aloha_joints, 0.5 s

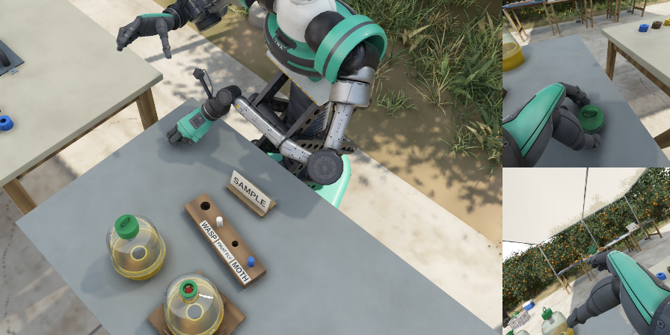R joints 27 38 -15 143 10 -49 102, 497 -90 328, 58 80 -15, 78 -49 40, 96, tips 15 -12 123, 21 106 124, 4 106 125, -13 107 122, -28 104 102. L joints 49 32 -63 122 17 -77 94, 464 -35 24, 9 -49 -87, -98 -19 1, 60, tips 15 -9 125, 23 -84 126, 6 -84 125, -10 -40 65, -22 -39 59. Torso joints 224. Base. Camera 815 825 1153, -33 -46 -82, -82 57 1
[0.847, 0.558, -1.091, 2.132, 0.305, -1.346, 1.640, 0.62, 0.015, -0.009, 0.125, 0.023, -0.084, 0.126, 0.006, -0.084, 0.125, -0.010, -0.040, 0.065, -0.022, -0.039, 0.059, 0.466, 0.664, -0.261, 2.498, 0.169, -0.861, 1.776, 1.00, 0.015, -0.012, 0.123, 0.021, 0.106, 0.124, 0.004, 0.106, 0.125, -0.013, 0.107, 0.122, -0.028, 0.104, 0.102, 0.224, 0.000, 0.000, 0.000]

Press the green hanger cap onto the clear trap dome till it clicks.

[0.840, 0.553, -1.097, 2.123, 0.292, -1.337, 1.642, 0.46, 0.015, -0.020, 0.124, 0.023, -0.076, 0.125, 0.006, -0.076, 0.125, -0.010, -0.040, 0.066, -0.022, -0.039, 0.060, 0.466, 0.664, -0.261, 2.497, 0.169, -0.860, 1.776, 1.00, 0.015, -0.012, 0.123, 0.021, 0.106, 0.124, 0.004, 0.106, 0.125, -0.013, 0.107, 0.122, -0.028, 0.104, 0.102, 0.224, 0.000, 0.000, 0.000]
